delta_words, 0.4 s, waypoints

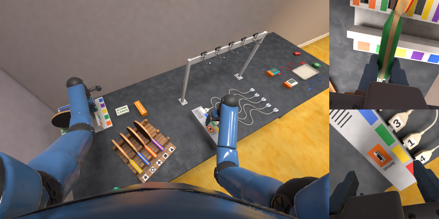R 305 778 392, 0 100 0, 100 0 -3, 94. L -450 775 499, 0 100 0, -46 0 89, 22. Base. Camera 927, 0 85 53, 100 0 0

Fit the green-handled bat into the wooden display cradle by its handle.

R right 0 L right 129 up 40 near 44 tipnear 2 cw 21 close 22
